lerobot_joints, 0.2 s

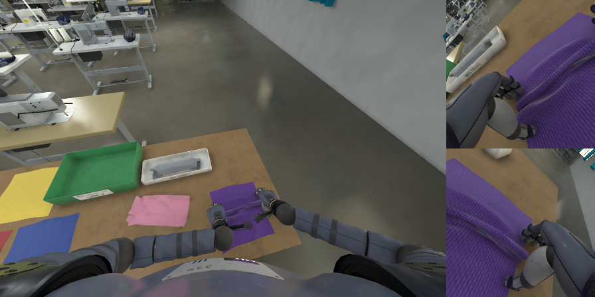R joints 10 49 -66 105 -8 -42 68, 369 -191 15, 2 1 -100, 97 25 2, 77, tips 16 -2 124, 21 91 126, 4 91 125, -13 91 122, -28 93 108. L joints 13 17 -83 97 -23 -88 99, 302 13 15, 2 0 -100, -97 -25 -2, 66, tips 15 -3 124, 21 -84 125, 4 -84 125, -12 -85 122, -27 -87 109. Torso joints 881. Base. Head 0 52. Camera 125 0 785, 61 0 -79, 0 -100 0
{"right_j1.pos": 9.5, "right_j2.pos": 48.7, "right_j3.pos": -65.6, "right_j4.pos": 104.6, "right_j5.pos": -8.5, "right_j6.pos": -42.4, "right_j7.pos": 67.7, "right_grip.pos": 80, "right_thumb_x.pos": 15.7, "right_thumb_y.pos": -1.6, "right_thumb_z.pos": 123.9, "right_index_x.pos": 20.8, "right_index_y.pos": 90.6, "right_index_z.pos": 125.6, "right_middle_x.pos": 3.8, "right_middle_y.pos": 90.6, "right_middle_z.pos": 125.0, "right_ring_x.pos": -12.8, "right_ring_y.pos": 91.4, "right_ring_z.pos": 121.8, "right_little_x.pos": -27.7, "right_little_y.pos": 93.3, "right_little_z.pos": 107.8, "left_j1.pos": 12.7, "left_j2.pos": 16.7, "left_j3.pos": -83.2, "left_j4.pos": 97.4, "left_j5.pos": -23.2, "left_j6.pos": -87.7, "left_j7.pos": 99.2, "left_grip.pos": 69, "left_thumb_x.pos": 14.9, "left_thumb_y.pos": -3.2, "left_thumb_z.pos": 124.3, "left_index_x.pos": 21.1, "left_index_y.pos": -84.4, "left_index_z.pos": 125.4, "left_middle_x.pos": 4.0, "left_middle_y.pos": -84.5, "left_middle_z.pos": 125.3, "left_ring_x.pos": -12.3, "left_ring_y.pos": -85.1, "left_ring_z.pos": 121.9, "left_little_x.pos": -27.3, "left_little_y.pos": -86.7, "left_little_z.pos": 109.3, "t1.pos": 880.9, "forward.pos": 0.0, "left.pos": 0.0, "turn_left.pos": 0.0, "pan.pos": -0.1, "tilt.pos": 52.1}

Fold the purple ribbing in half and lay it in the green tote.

{"right_j1.pos": 8.8, "right_j2.pos": 48.8, "right_j3.pos": -65.4, "right_j4.pos": 104.5, "right_j5.pos": -9.4, "right_j6.pos": -42.0, "right_j7.pos": 68.2, "right_grip.pos": 88, "right_thumb_x.pos": 15.6, "right_thumb_y.pos": -4.8, "right_thumb_z.pos": 123.8, "right_index_x.pos": 20.8, "right_index_y.pos": 93.9, "right_index_z.pos": 125.6, "right_middle_x.pos": 3.8, "right_middle_y.pos": 96.0, "right_middle_z.pos": 125.0, "right_ring_x.pos": -12.8, "right_ring_y.pos": 93.7, "right_ring_z.pos": 121.7, "right_little_x.pos": -27.8, "right_little_y.pos": 95.3, "right_little_z.pos": 107.1, "left_j1.pos": 12.4, "left_j2.pos": 16.6, "left_j3.pos": -83.4, "left_j4.pos": 97.3, "left_j5.pos": -23.6, "left_j6.pos": -87.8, "left_j7.pos": 99.4, "left_grip.pos": 76, "left_thumb_x.pos": 14.9, "left_thumb_y.pos": -0.3, "left_thumb_z.pos": 124.3, "left_index_x.pos": 21.1, "left_index_y.pos": -89.4, "left_index_z.pos": 125.4, "left_middle_x.pos": 4.0, "left_middle_y.pos": -89.5, "left_middle_z.pos": 125.3, "left_ring_x.pos": -12.3, "left_ring_y.pos": -90.1, "left_ring_z.pos": 121.9, "left_little_x.pos": -27.2, "left_little_y.pos": -88.8, "left_little_z.pos": 109.0, "t1.pos": 880.7, "forward.pos": 0.0, "left.pos": 0.0, "turn_left.pos": 0.0, "pan.pos": -0.2, "tilt.pos": 52.1}
